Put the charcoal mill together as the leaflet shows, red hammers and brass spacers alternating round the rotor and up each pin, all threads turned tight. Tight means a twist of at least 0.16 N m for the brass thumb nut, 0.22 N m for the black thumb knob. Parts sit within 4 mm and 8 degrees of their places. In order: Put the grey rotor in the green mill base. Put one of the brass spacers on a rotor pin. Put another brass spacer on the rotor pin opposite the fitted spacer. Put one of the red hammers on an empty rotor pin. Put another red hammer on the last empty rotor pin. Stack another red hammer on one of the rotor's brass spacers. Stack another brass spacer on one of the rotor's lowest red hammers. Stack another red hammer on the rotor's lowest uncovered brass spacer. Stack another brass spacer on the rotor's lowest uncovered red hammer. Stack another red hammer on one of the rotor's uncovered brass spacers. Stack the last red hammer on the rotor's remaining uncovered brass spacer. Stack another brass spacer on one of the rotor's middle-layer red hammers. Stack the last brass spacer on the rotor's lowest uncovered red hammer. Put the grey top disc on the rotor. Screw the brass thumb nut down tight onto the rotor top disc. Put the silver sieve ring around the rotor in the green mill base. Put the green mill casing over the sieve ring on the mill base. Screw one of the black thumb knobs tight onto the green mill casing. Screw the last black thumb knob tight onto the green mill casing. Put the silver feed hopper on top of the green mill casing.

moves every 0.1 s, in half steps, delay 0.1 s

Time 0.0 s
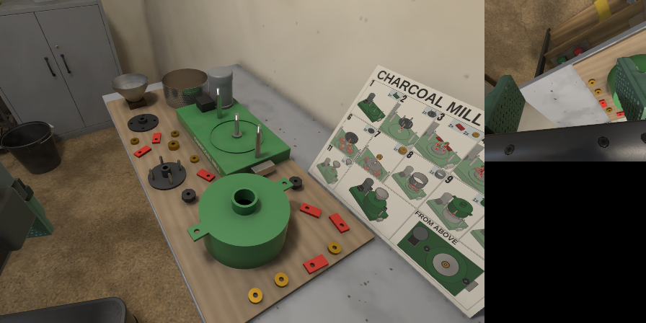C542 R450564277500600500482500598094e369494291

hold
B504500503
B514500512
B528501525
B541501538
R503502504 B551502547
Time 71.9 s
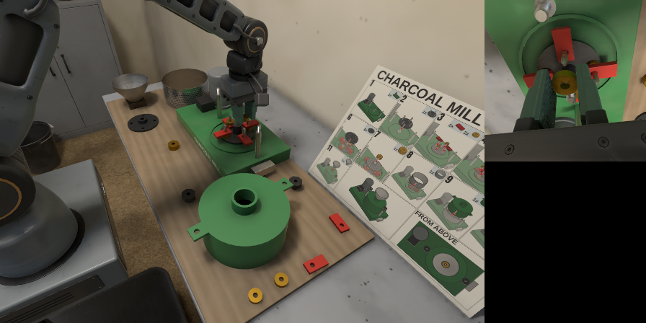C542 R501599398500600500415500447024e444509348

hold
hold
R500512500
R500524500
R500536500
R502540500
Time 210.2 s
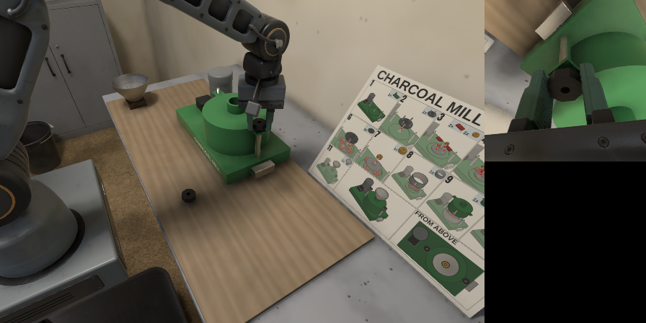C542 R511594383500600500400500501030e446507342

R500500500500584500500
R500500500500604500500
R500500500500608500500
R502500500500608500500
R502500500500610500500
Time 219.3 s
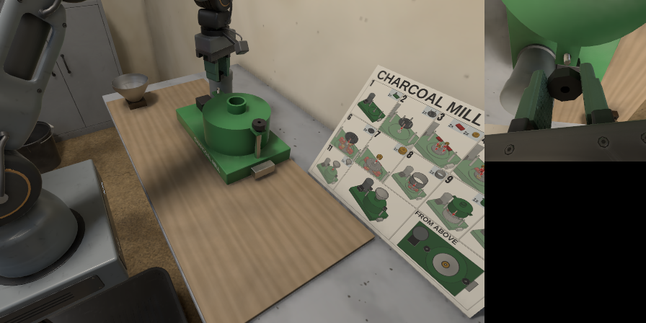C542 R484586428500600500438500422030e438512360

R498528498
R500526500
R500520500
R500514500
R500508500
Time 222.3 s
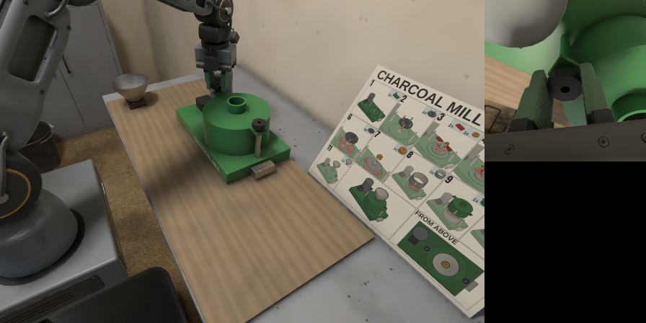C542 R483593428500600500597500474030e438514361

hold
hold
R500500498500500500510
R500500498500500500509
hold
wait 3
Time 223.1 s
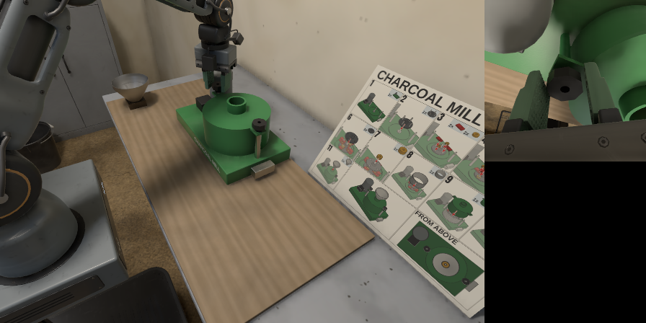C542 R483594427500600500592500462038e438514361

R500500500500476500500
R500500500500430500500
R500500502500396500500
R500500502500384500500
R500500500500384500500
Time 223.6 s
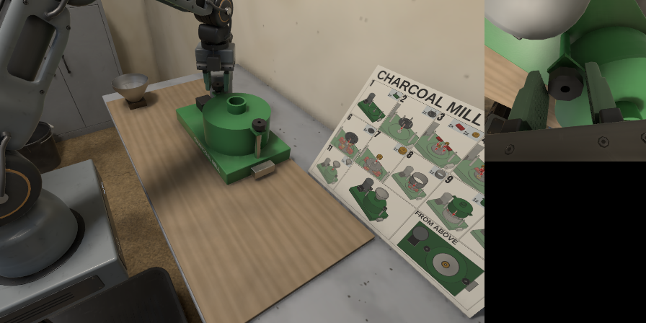C542 R483594427500600500600500493039e438514361

R502500500500382500500
R502500500500382500500
R500500500500382500500
R500500498500382500500
R500500500500382500500
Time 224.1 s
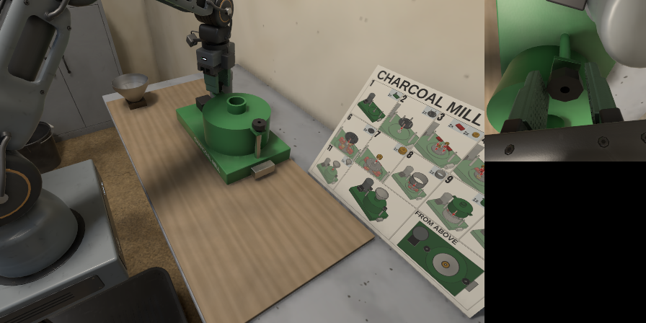C542 R483594428500600500556500583039e438514361

R500500500500384500500
R500500500500384500500
R500498500500382500500
R500500500500384498500
R500500500500382498500
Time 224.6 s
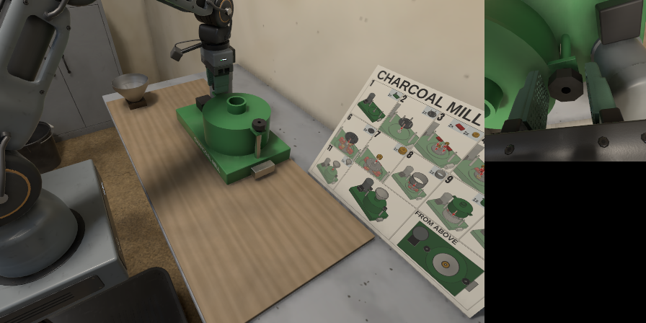C542 R483594427500600500455500589039e438514361

R500500500500382500500
R500500500498384500500
R500500500498382500500
R500500500500382500500
R500500500500382500500
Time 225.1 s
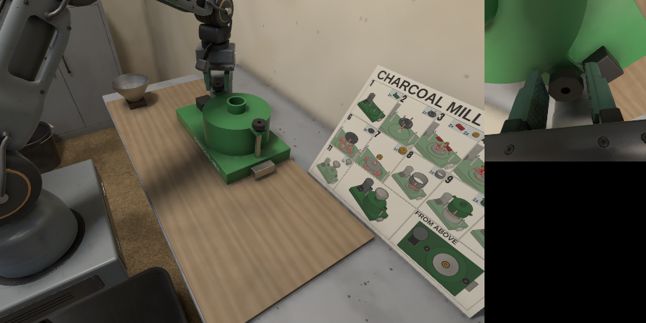C542 R483594428500600500400500494039e438514362

R500500498500384500500
R500500500500382500500
R500500500500382500500
R500500500500382498500
R500500500500382498500
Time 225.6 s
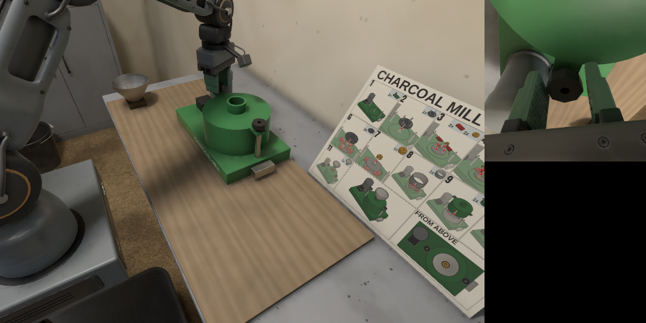C542 R483594427500600500456500410039e439514362

R500498500500382500500
R500500500500408500500
R500500500500454500500
R500500500500486500500
hold
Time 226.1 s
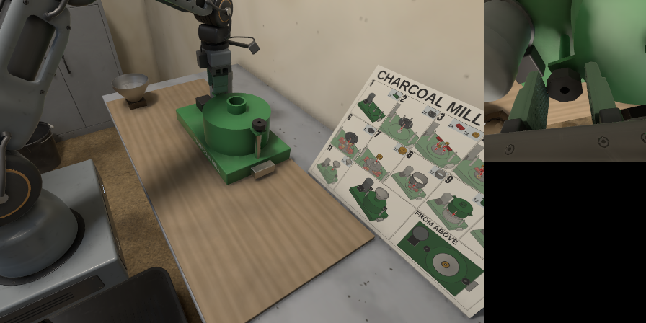C542 R483594428500600500538500407039e438514361

hold
R500500500500502500460
hold
hold
hold
hold
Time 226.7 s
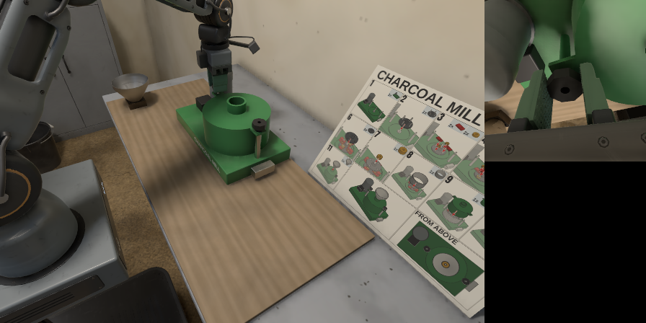C542 R483594428500600500538500407031e438514362

hold
R500500498500524500500
R500500498500570500500
R500500498500604500500
R500500498500616500500
R500500498502618500500
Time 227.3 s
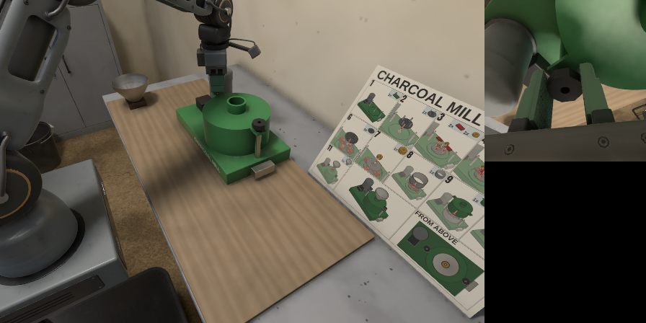C542 R483594428500600500497500400030e438514362

R500500498502618500500
R500500498500620500500
R500500498500618500500
R500500498502618500500
R500500498502616500500
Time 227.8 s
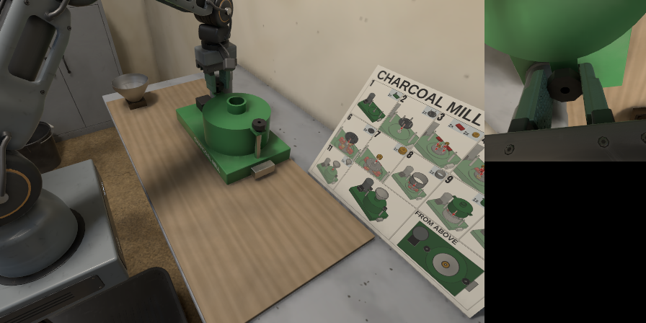C542 R483594428500600500416500445030e438514362

R500500498500616500500
R500500498500618500500
R500500498500618500500
R500500498500618500500
R500500498500618500500
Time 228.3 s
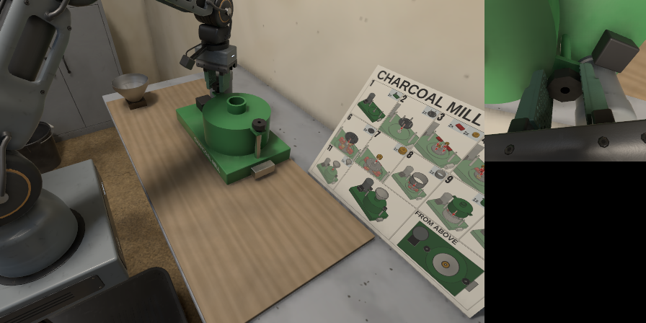C542 R483594428500600500416500554030e438514362

R500500498502618500500
R500500498502618500500
R500500498500618500500
R500500498500618500500
R500500498502618500500
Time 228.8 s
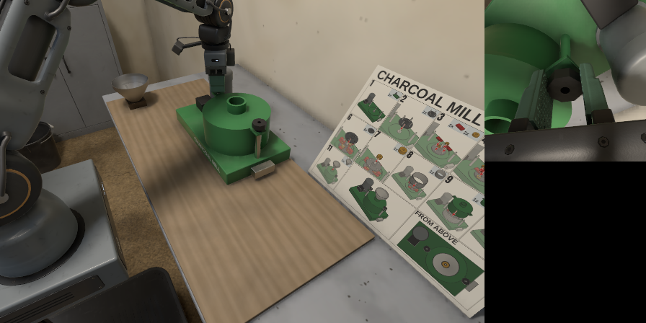C542 R483594428500600500496500600030e438514362

R500500498502618500500
R500500498502618500500
R500500498502616500500
R500500500502618500500
R500500500500618500500
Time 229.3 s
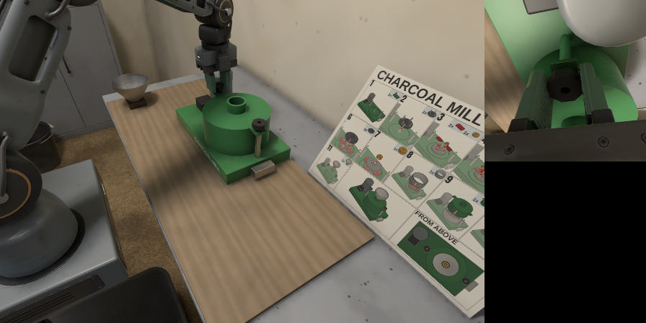C542 R483594428500600500590500544030e438514362

R500500500500618500500
R500500500502592500500
R500500500500548500500
hold
hold
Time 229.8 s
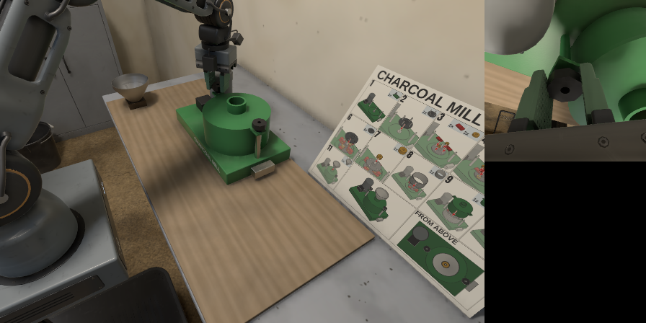C542 R483594428500600500593500463030e439514362

hold
R500500498500500500510
R500500498500500500509
hold
hold
R500498502500474500500
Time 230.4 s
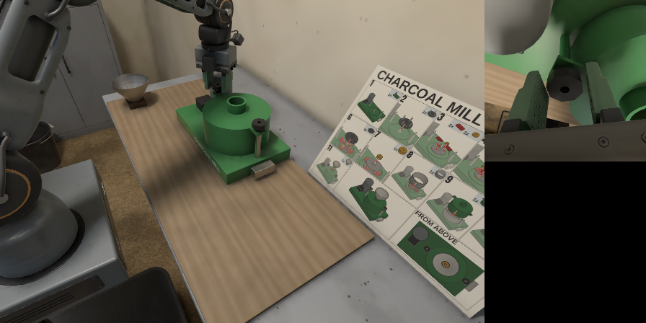C542 R483594427500600500592500461040e438514361

R500498500500430500500
R500500500500396500500
R502500500500384500500
R502500500500382500500
R500500500500382500500
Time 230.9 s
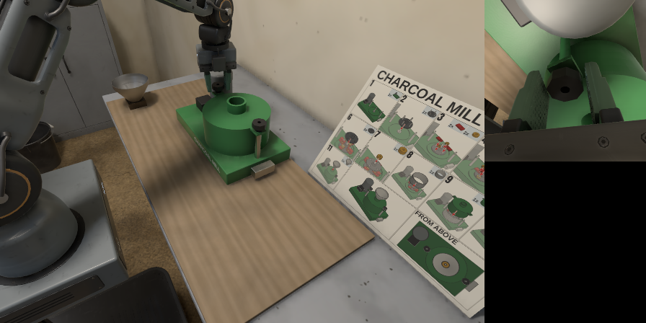C542 R483594427500600500597500524039e439514362

R500500500500384500500
R500500500500384500500
R500500500500384500500
R500500500500382500500
R500500500500382500500
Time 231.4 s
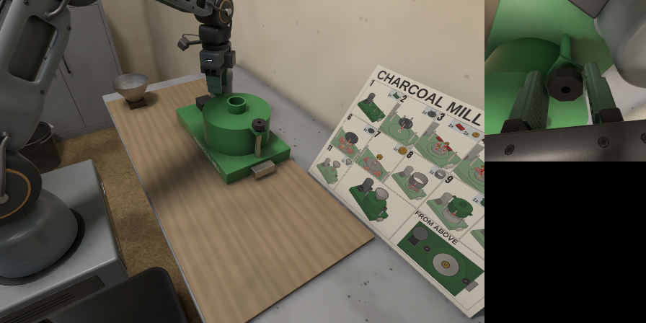C542 R483594427500600500527500596039e439514362

R500500500500382500500
R500500500500384500500
R500500500500382500500
R500500500500384500500
R500500500500384498500
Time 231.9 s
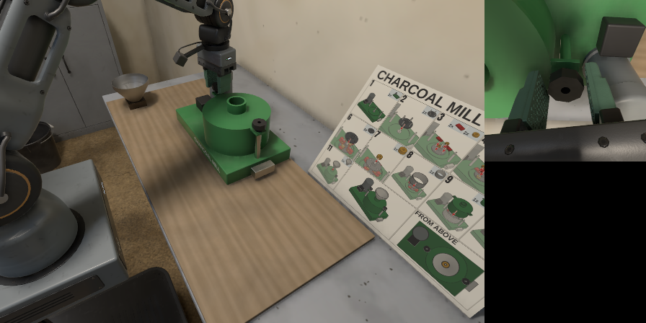C542 R483594428500600500422500562039e439514361

R500500500500384498500
R500498500498382500500
R500500498498382500500
R500500500500382500500
R500500500500382500500
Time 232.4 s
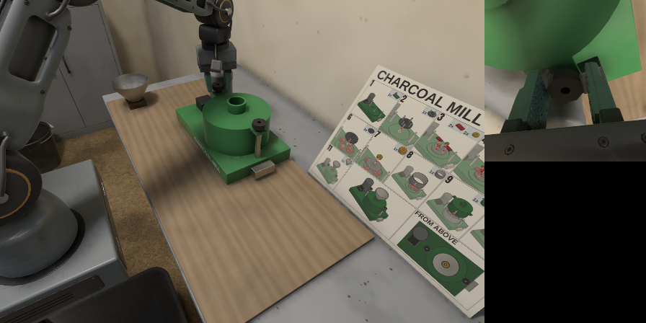C542 R483594427500600500407500463039e439514362

R500498500500382500500
R500500500500382500500
R500500500500382500500
R500500500500382500500
R500500500500384500500
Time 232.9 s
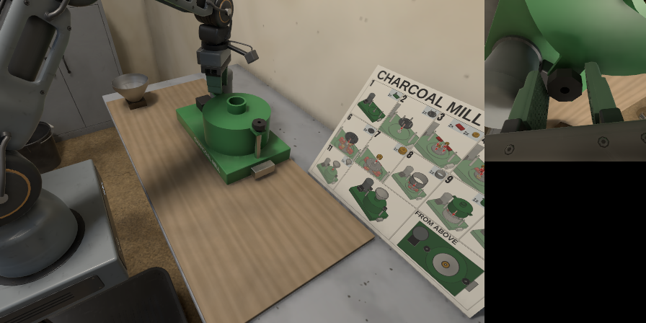C542 R483594428500600500486500401039e439514362

R500500500500408500500
R500500500500452500500
hold
hold
hold
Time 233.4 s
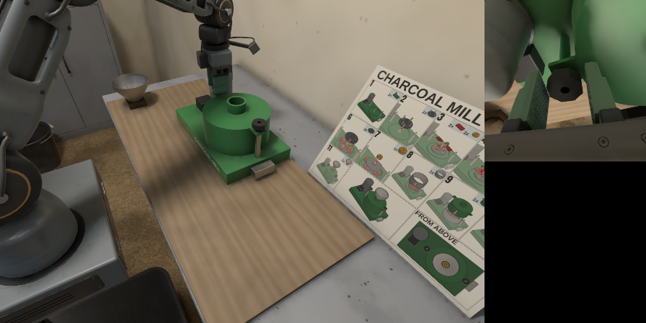C542 R483594428500600500538500408039e439514362

R502500500500500500460
hold
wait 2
R500500498
hold
R500500498500526500500
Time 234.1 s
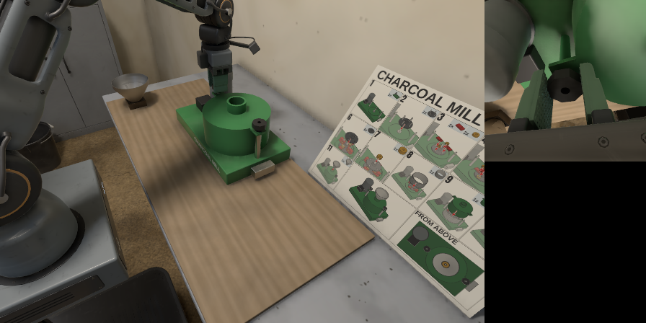C542 R483594428500600500538500408031e439514362

R500500498500570500500
R500500498500604500500
R500500498500616500500
R500500498500618500500
R500500498500620500500
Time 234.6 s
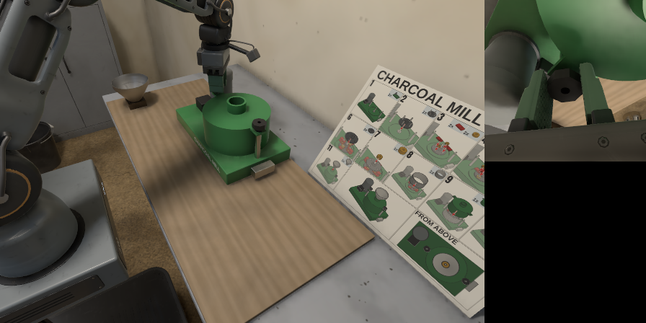C542 R483594428500600500487500401030e439514362

R500500500500618500500
R500500500500618500500
R500500500500618500500
R500500500500618500500
R500500500500616500500
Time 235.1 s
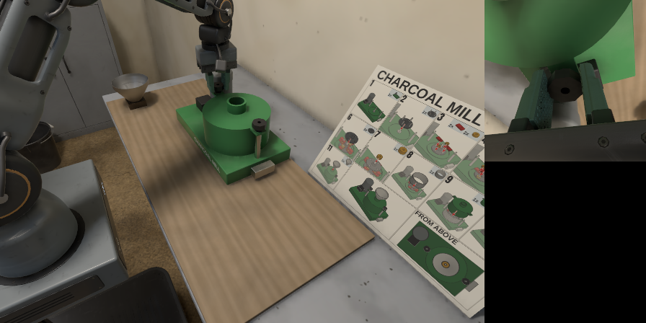C542 R483594427500600500404500474030e439514362

R500500500500618500500
R500500500500618500500
R500500500500618500500
R502500500500616500500
R502500500500616500500
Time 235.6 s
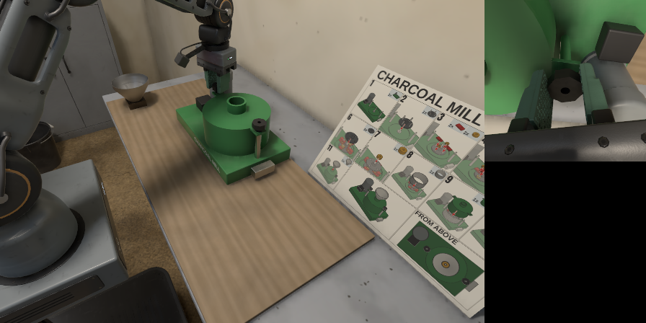C542 R483594427500600500430500571030e439514362

R502500500500618500500
R502500500500618500500
R502500500500618500500
R502500500500620500500
R502500498500618500500
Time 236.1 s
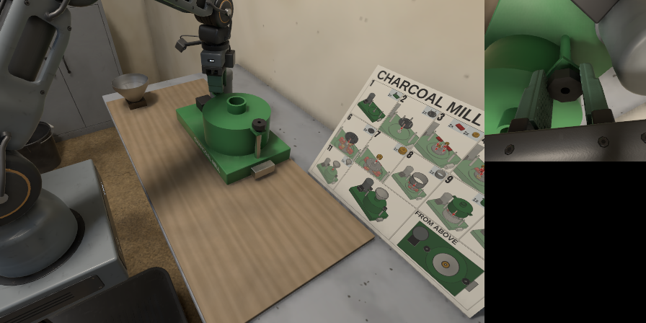C542 R483594428500600500527500596030e439514362

R502500498500618500500
R502500498500616500500
R502500498500616500500
R502500498500618500500
R500500498500618500500
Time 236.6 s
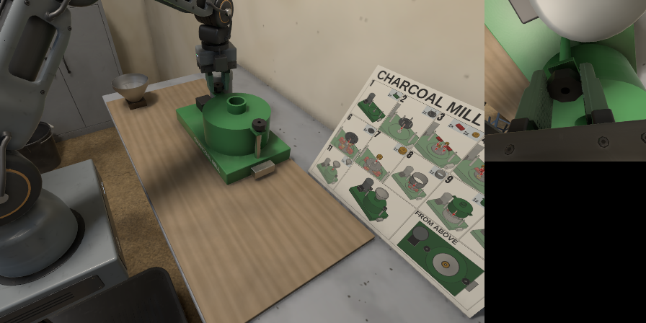C542 R483594428500600500594500534030e439514362

R500500498500594500500
R500500498500548500500
hold
hold
R500500498500500500510
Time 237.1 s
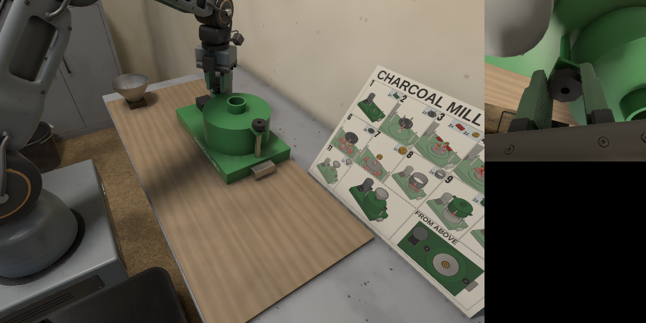C542 R483594428500600500592500461030e439514362

R500500498500500500509
hold
hold
R500500500500492500500
R500500500500452500500
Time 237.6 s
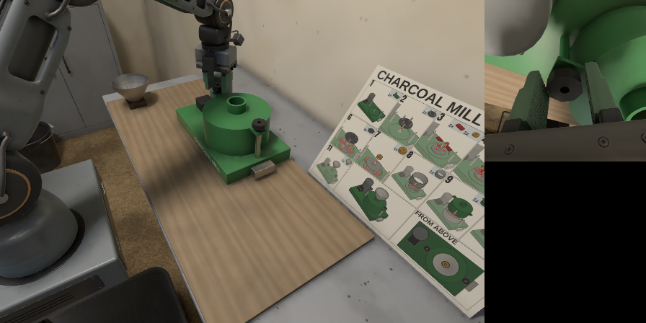C542 R483594427500600500592500462039e439514362

R500500500500410500500
R500500500500386500500
R500500500500382500500
R500500500500382500500
R500500500500382500500
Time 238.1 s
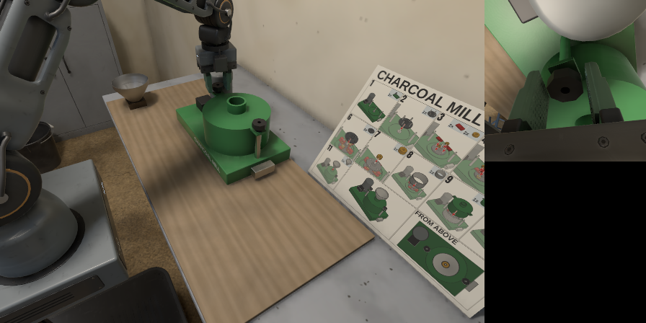C542 R483594428500600500590500544039e439514362

R500500500500384500500
R500500500500382500500
R500500498500382500500
R500500498500384500500
R502498500500382500500
